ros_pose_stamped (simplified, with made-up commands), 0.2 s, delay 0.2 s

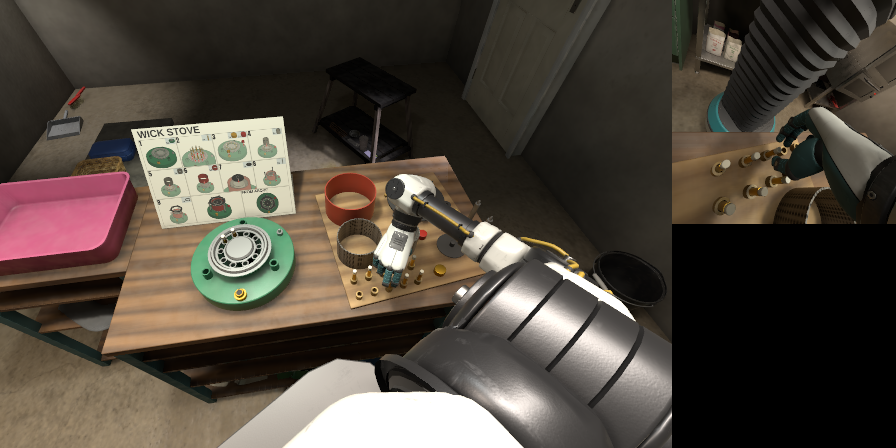R 257 -401 81, -2 5 -100, -44 90 5, 22, tips 15 29 125, 23 65 125, 6 65 125, -10 40 66, -22 39 59. Base. Head -39 52. Camera 49 -53 775, 49 -38 -79, -62 -78 0
pose: {position: {x: 0.2570, y: -0.4014, z: 0.0807}, orientation: {x: 0.227, y: -0.974, z: -0.028, w: 0.001}}
gripper: {position: 0.0217}
thumb: {thumb_x: 0.0153, thumb_y: 0.0285, thumb_z: 0.1248}
index: {index_x: 0.0234, index_y: 0.0654, index_z: 0.1255}
middle: {middle_x: 0.0064, middle_y: 0.0651, middle_z: 0.1252}
ring: {ring_x: -0.0098, ring_y: 0.0403, ring_z: 0.0656}
little: {little_x: -0.0216, little_y: 0.0392, little_z: 0.0594}
base: {forward: 0.0000, left: 0.0000, turn_left: 0.000}
head: {pan: -0.674, tilt: 0.901}

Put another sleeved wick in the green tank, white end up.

pose: {position: {x: 0.2570, y: -0.4007, z: 0.0678}, orientation: {x: 0.226, y: -0.974, z: -0.026, w: 0.003}}
gripper: {position: 0.0220}
thumb: {thumb_x: 0.0152, thumb_y: 0.0286, thumb_z: 0.1248}
index: {index_x: 0.0234, index_y: 0.0655, index_z: 0.1255}
middle: {middle_x: 0.0066, middle_y: 0.0644, middle_z: 0.1246}
ring: {ring_x: -0.0099, ring_y: 0.0402, ring_z: 0.0653}
little: {little_x: -0.0211, little_y: 0.0385, little_z: 0.0587}
base: {forward: -0.0001, left: -0.0001, turn_left: 0.000}
head: {pan: -0.673, tilt: 0.901}
